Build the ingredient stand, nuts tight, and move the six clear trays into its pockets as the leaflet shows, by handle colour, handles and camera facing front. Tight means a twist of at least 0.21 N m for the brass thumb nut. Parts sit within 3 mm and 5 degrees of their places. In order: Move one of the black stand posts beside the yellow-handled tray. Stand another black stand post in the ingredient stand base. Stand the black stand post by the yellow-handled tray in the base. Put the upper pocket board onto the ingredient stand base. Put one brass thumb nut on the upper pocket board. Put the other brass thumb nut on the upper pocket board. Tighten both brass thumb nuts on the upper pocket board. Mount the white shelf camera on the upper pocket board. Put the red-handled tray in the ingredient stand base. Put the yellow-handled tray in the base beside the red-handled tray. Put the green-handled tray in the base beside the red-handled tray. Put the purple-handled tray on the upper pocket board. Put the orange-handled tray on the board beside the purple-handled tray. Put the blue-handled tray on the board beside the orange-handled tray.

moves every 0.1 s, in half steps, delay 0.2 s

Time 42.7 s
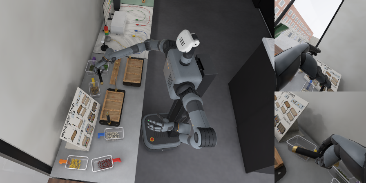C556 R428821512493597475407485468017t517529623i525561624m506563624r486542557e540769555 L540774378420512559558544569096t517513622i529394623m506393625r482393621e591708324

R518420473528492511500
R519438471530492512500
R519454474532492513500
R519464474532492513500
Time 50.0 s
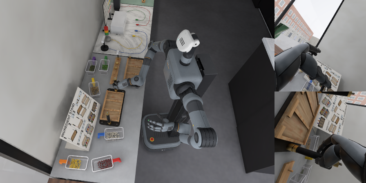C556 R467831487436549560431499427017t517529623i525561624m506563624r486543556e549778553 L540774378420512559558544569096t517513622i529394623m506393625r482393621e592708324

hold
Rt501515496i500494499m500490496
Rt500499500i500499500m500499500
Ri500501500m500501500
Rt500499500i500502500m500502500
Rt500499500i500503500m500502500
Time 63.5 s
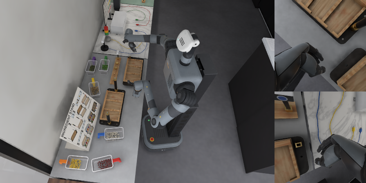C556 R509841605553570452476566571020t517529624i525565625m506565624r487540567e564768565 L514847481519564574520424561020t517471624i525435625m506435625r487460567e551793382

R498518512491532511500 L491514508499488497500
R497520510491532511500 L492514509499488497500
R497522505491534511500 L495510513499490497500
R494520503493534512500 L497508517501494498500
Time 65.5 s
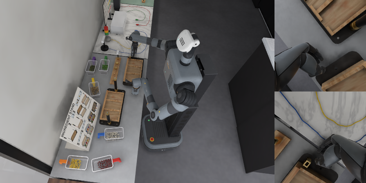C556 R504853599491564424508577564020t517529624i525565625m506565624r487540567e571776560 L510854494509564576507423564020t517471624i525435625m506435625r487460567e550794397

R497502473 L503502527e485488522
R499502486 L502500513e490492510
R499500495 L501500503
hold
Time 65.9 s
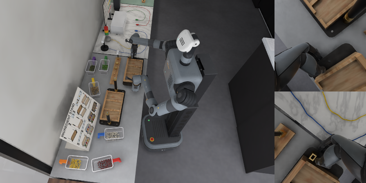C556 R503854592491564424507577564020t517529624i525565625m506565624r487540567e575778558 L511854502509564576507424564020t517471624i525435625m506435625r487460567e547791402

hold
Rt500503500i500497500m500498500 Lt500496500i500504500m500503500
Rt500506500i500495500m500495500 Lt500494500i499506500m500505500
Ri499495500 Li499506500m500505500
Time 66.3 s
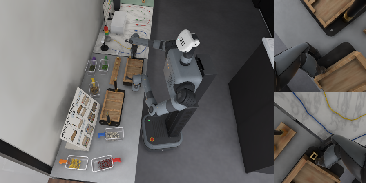C556 R503854591491564424507577564019t517529624i525565625m506565624r487540567e575778558 L511854502509564576507423564019t517471624i525436625m506436625r487460567e547791402

Rt500505500i500500499m500498500 Lt500495500i499506500m500505500
Rt500505500m500501500 Lt500495500i500501499m500505500
Rt500505500i500501500 Lt500495500m500505500
Rt500505500 Lt501494498i499507498m500503498
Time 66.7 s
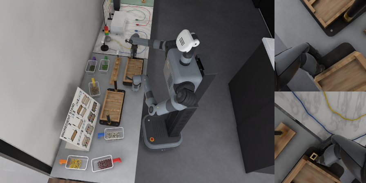C556 R503854591491564424508577564011t517536624i525564624m506563625r487540567e575778558 L511854502509564576507424564008t517465624i525440626m506442625r487460567e547792402

Rt500505500i500501500 Lt502481492i499515496m500510494r500500498
Rt501508497i500496499m500494498r500500499 Lt504469484i498521492m500516490r500500497
Rt503521490i499489496m500488495r500500497 Lt505466482i498522491m500518490
Rt505531482i499482493m500482491 Lr500500497
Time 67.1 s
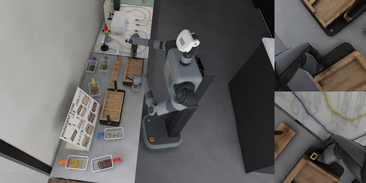C556 R503854591491564424507577564005t517542623i525564625m506563625r487540566e575778558 L511854502509564576507423564001t516460622i524442625m506443624r487460565e547792402

Rt505530482i499482493m500482491r500500497 Lt506469484r500500497
Rt505529484m500481491r500500497
Rt505527485r500500497 Lr500500497
Rm500481490r500500497
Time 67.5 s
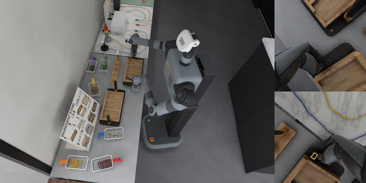C556 R503854591491564423507577563000t516546621i525562624m506561624r487540563e575778558 L511854502509564577507423563001t516460622i524442625m506443625r487460562e548792402

R502500501m500482490r500500497
Li498521491m500518489r500499497
Rr500501498
hold
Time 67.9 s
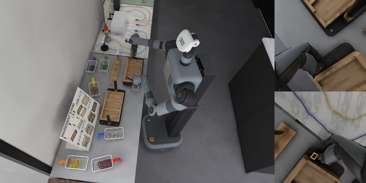C556 R503854591491563423507577563000t516545621i525562624m506561625r487540559e575778558 L511854502509563577507423563001t516460622i524442625m506443625r487459558e548792402

R502494501 L502494501
R502484501r500501499 L502482501r500498499e487492499
R499464497 L499464497e480490491
R498442487 L498444487
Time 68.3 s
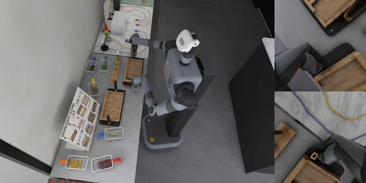C556 R503853591491563423508577563000t516546621i525562624m506561625r487542558e575778558 L511853502509564577507423563001t516460622i524442625m506443625r487458557e547791401

R500426468 L501430466
R501420445 L500424443
R499424428 L498426427e494496437
R497426420 L496428422e494492434
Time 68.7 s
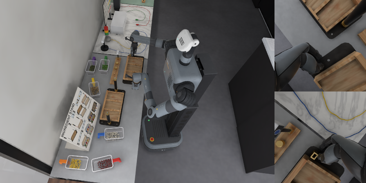C556 R503840585491564423508577563000t516546621i525562624m506561625r487542557e584776559 L510839496509564577507423563001t516460622i524442625m506443625r486457556e545791393

R494426421i499482493m500481489r500501499 L494428421
R490424425 L490424425
R487426426e507494504 L484424427
R480428426e501476519 L478428425
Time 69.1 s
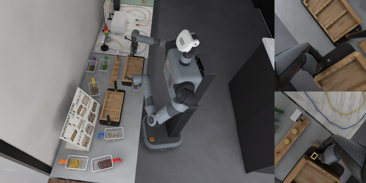C556 R501824568491564424508577564000t516546621i525562624m506561625r486543556e590776558 L509824479509564577507423563000t516460622i524442625m506443625r486457556e545790379

R471432421e491460532 L471434421e489476450
R464442417e477462533 L463442419e483466444
R458452416t506526486m500480489e461482519 L455452417e487466446
R452458415e449494513 L450458414498500499500
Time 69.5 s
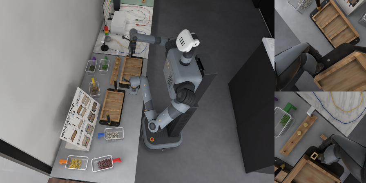C556 R494809549491564424508577564000t516546621i525562624m506561625r486543556e589770563 L502808460509564577507423563000t516460622i524442625m506443625r486457556e544785367

R448466413e441476522 L446466412
R447474415e435476518 L446474414
R447478415e426492504 L443480415t507470484m500519488
R446482414 L441484414
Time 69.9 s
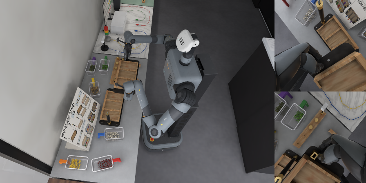C556 R482803530491564423508577563000t517546621i525562624m506561625r486543556e576766566 L490802441509564577507423563000t516460622i524442625m506443625r486457556e545779357

R443486415 L441488414
R441490414 L439490413
R443494415 L439494413
R442498416t505525486m500480488 L441500414
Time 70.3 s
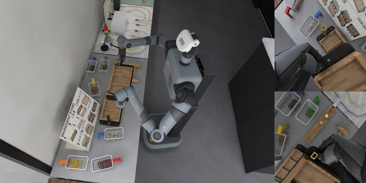C556 R471801514492564423508577563000t517546621i525562624m506561625r486543556e558768563 L478800425509564577507423563000t516459622i524442625m506443625r486457556e546774350

R446504421 L445506418
R452510431 L451510428497500501500
R466514451 L465514448
R481514473 L480514470
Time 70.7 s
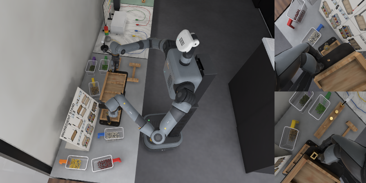C556 R459802496492564423508577563000t517546621i525562624m506561624r486543556e542770555 L466802407510563577507423563000t516460622i524442625m506443625r486457556e544770347

R494512490 L494510487
L501502498
hold
hold
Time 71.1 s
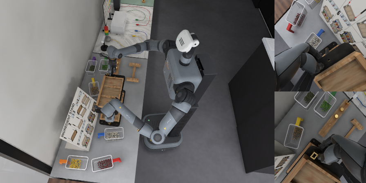C556 R456805492491563423507577563000t517546621i525562624m506561624r486543556e539772552 L463805403510563577507423563000t516460622i524442625m506443625r486457556e544769347

Rt505524487 L502498497495500501500
Lt506471485m500519487
R502496501504500500500
hold
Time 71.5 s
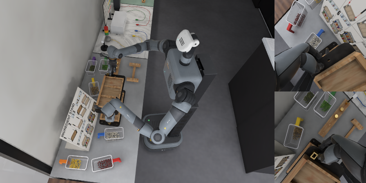C556 R456805492491563423507577563000t517546621i525562624m506561624r486543556e539772552 L463805403509564576507423564000t516460622i524442625m506443625r486457556e544769347

hold
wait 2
R503496502 L505494499
R505496503
hold
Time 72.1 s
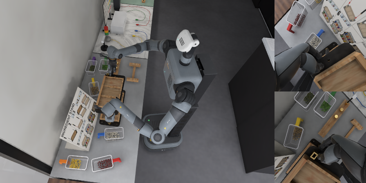C556 R456805492491564424507577564000t517545621i525562624m506561624r486543556e539772552 L463805403509564576507423564000t516460622i524442625m506444624r486457556e544770347

hold
hold
R500498500m500479487 L502500497
R500498500503498502500 L504502498496500502500
R500500500 L505506499
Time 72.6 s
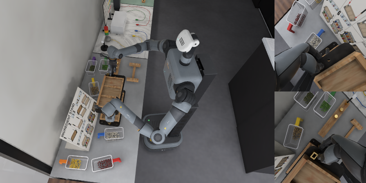C556 R456805492491564424507577564000t517545621i525562624m506561624r486543556e539772552 L463805403509564576507423564000t516460622i524442625m506444624r486457556e544770347

R502502501 L505504499498498503500
L504500498
L501498498497500501500
Rt504524488 L503496499
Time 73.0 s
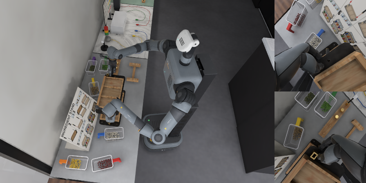C556 R455806492491564424506577564000t517545621i525562624m506561624r486543556e539772552 L464807403507564576508423564000t516460622i524442625m506444624r486457556e546771346

L503496499
R502498501502500501500
R503502502 L503500499
R502504504 L504502500496500502500
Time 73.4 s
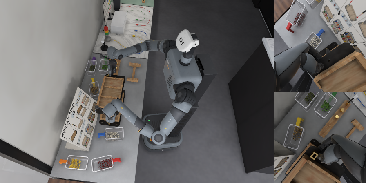C556 R455807492491564424506577564000t516545621i525562624m506561624r486543556e539772552 L464807403508564576507423564000t516460622i524442625m506444624r486457556e546770346

R502506504502498501500 L504506500
R502506501 L504506498
R502508501 L504506498m500520487
R502506501 L501508498
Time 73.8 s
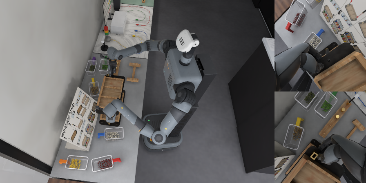C556 R455809492492564423505577564000t516545621i525562624m506561624r486543556e540773552 L464809403507564576508423564000t516460622i524442625m506444624r486457556e546771346

R503506502 L501508498
R503506502 L503506499
R503508502 L503506499
R503506502 L504506498
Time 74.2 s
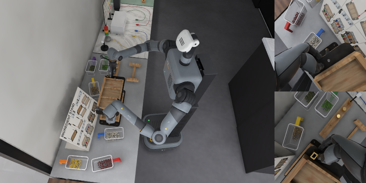C556 R455811492491564423505577564000t516545621i525562624m506561624r486543556e540773552 L464811403507564576508423564000t516460622i524442625m506444624r486457556e547772347

hold
L503500499496500500500
hold
R502496501 L500496500497500501500
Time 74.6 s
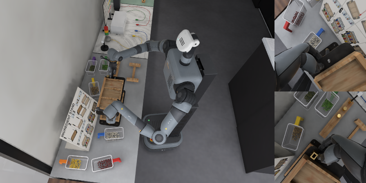C556 R455812492491564423505577564000t516545622i525562624m506560624r486543556e541774551 L464812403507564576508423564001t516460622i524442625m506444624r486457556e547772347

hold
hold
L503498499
hold
Rt505523488m500479486
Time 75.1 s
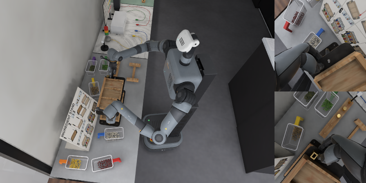C556 R455812492491564423505577564000t516545622i525562624m506561624r486543556e541774551 L464812403507564576508423564001t516460622i524442625m506444624r486457556e547772347

R502500501500500500500t504520490i499485494m500482489 L503498499498500499500t506475489i499518493m500517489
Rt502509497i500494498m500492496 Lt502489496i499508498m500508496
Rt499500500i500501500m500501500 Lt500501500i500499500m500499500
Rt500499500i500501500m500501500 L502500501m500499500
Rt500498500i500501500m500501500 Lt500501500i500499500m500498500
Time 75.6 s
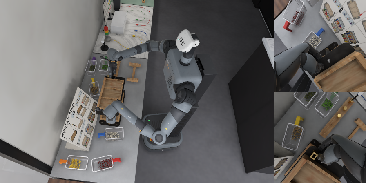C556 R455812492491563423505578563001t517544622i525562624m506561624r486543556e541774551 L464812403507564577508423563002t517461623i525441625m506443625r486457556e547772347

Rt500498500i500501500m500501500 Lt500502499i500499499m500499499
Rt500495500i500504500m500504499r500500501 Lt500505500i500497499m500496499
Rt500486501i501507500m500506499r500499505 Lt500510500i501493499m500492499r500501505
Rt500483501m500505500 Lt500512501
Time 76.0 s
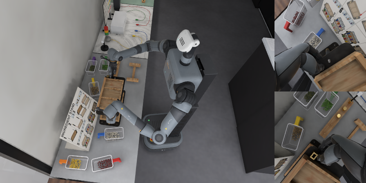C556 R456812492491564423505577564008t517541622i525566624m506564624r486543556e541774552 L464812403507565576508424564008t516464622i525439625m506440624r486457556e547772347

Rt500489501i500502500m500501500r500499505 Lt500507501i500497500r500501505
Rt500496501i500498501m500498501r500499505 Lt500502501m500499501r500501505
Ri500496500r500499505 Lr500501505
Ri500496500r500499504 Lr500501504
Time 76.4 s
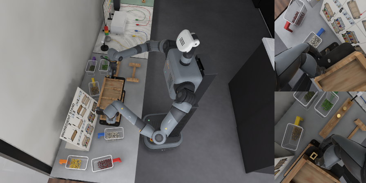C556 R456812492491564424505577564027t517527623i526571624m506568624r487542562e541774551 L464812403507565576508424564025t516474623i525433624m506433624r487458562e547772347

Rr500499502
Lr500501501
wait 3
R498500499 L498500499
hold
hold
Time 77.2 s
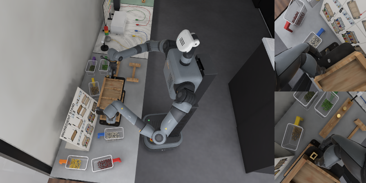C556 R456812492491564423505577564023t517527624i525566624m506566625r487540567e540774551 L464812403507565576508424564024t516473624i525433624m506433625r487460567e546772347

hold
R501498510
R502498524
R504496541
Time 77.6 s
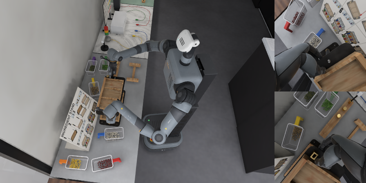C556 R455812493491564424505577564023t517527624i525566624m506566625r487540567e541773552 L464812403507565576508424564024t516473624i525433624m506433625r487460567e546772347

R506494554
R506494547
R504498530
R501498514 L500500500
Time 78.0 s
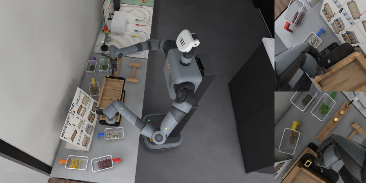C556 R456811503491564423505577563023t517527624i525566624m506566625r487540567e545772556 L464812403507565576508424564024t516473624i525433624m506433625r487460567e546772347

hold
hold
hold
Rt500496501i500506502m500497497
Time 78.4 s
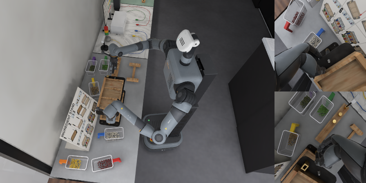C556 R456811505491564424505577564023t517527624i525566624m506566625r487540567e545771556 L464812403507565576508424564024t516473624i525433624m506433625r487460567e546772347

Rt500484502i502518503m500485486
Rt500470500i503529501m500477467
Rt500466497i503531497m500482458
Rt500475496i502521496m500493467
hold
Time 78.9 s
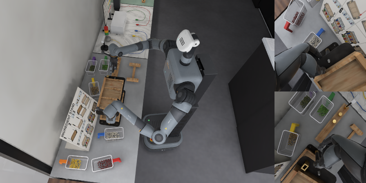C556 R457811505491564423505577564045t516506625i527590627m506546601r487540567e545771556 L464812403507565576508424564024t516473624i525433624m506433625r487460567e546772347

Rm500501494
hold
Rt501504501i500497501
R502500508503498499500t501513502i499489502 L499498493
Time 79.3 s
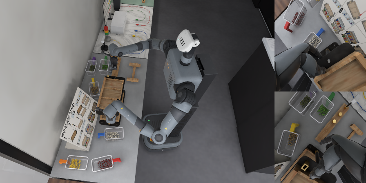C556 R457811505491564423505577564070t516488622i529605624m506544575r487540567e545771556 L464812403507565576508424564024t516473624i525433624m506433625r487460567e546772347

R502502522505496499500t500518501i498484501 L499498481
R502508540508490498500t500515501i499487500 L499496465
R505518560513482494500t500512500i499490500 L497496448
R507530573518476492500t500513500i499489500 L510496434
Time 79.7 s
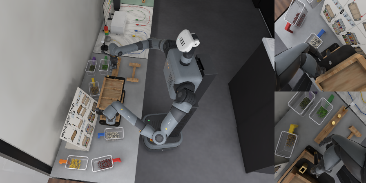C556 R457812511497568426502574568044t517505623i527588625m506544575r487540567e545770557 L464811398507565576508424564024t516473624i525433624m506433625r487460567e547771346

R505536576520472493500t500508500i499488500 L528498426
R505536572522470494500i500494500 L548500424
R505534565524470495500t500501500i500495500 L561500424
R504530553524470498500 L569502427
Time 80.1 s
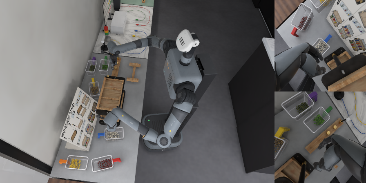C556 R459820526513576437492564576030t517515624i526577625m506544575r487540567e544765560 L469811384507565576508424565024t516473624i525433624m506433625r487460567e556769338

R504526546526472499500t500502500 L573502429
R502524540525472500500t500502500i500496500 L576502431
R500520532525470500500t500499500i500499500 L577500433
R501516526524470502500t500501500i500501500 L579498434
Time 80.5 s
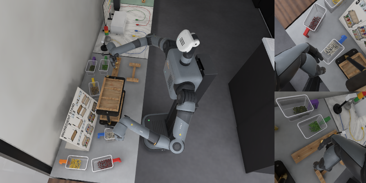C556 R460826537527586457475550583027t517516624i526574625m506544575r487540567e542763560 L485812368507565576508424565024t516473624i525433624m506433625r487460567e574765330

R502514522523470504500i500502500 L579496434
R503514520523472504500 L571496439
R502514517524472507500 L558496446e561466491
R502514517523470508500 L542498459
